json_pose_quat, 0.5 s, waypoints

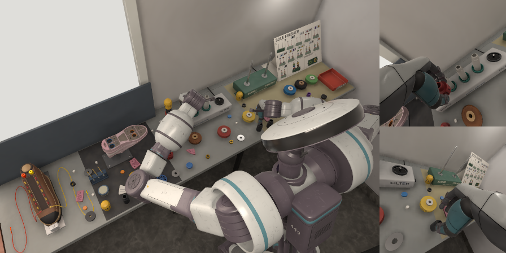R 529 -385 119, 1 1 -100, 75 -67 0, 44, tips 21 26 153, 34 90 155, 9 90 154. L 715 -9 208, 0 0 -100, -100 9 0, 33, tips 22 -31 153, 34 -85 155, 8 -84 154. Base. Camera -110 476 1403, 50 -30 -81, -51 -86 1
{"right": {"position": [0.529, -0.385, 0.119], "rotation": [0.002, -0.913, -0.408, -0.005], "gripper": 0.044, "thumb": [0.021, 0.026, 0.153], "index": [0.034, 0.090, 0.155], "middle": [0.009, 0.090, 0.154]}, "left": {"position": [0.715, -0.009, 0.208], "rotation": [0.001, 0.674, -0.739, 0.000], "gripper": 0.033, "thumb": [0.022, -0.031, 0.153], "index": [0.034, -0.085, 0.155], "middle": [0.008, -0.084, 0.154]}, "base": [0.000, 0.000, 0.000]}

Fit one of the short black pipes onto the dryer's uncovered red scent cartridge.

{"right": {"position": [0.515, -0.399, 0.095], "rotation": [0.002, -0.918, -0.397, -0.001], "index": [0.034, 0.089, 0.155], "middle": [0.008, 0.091, 0.154]}, "left": {"position": [0.787, -0.011, 0.192], "rotation": [0.000, 0.707, -0.707, 0.002], "gripper": 0.018, "thumb": [0.024, -0.053, 0.147], "index": [0.032, -0.072, 0.151], "middle": [0.008, -0.074, 0.151]}}
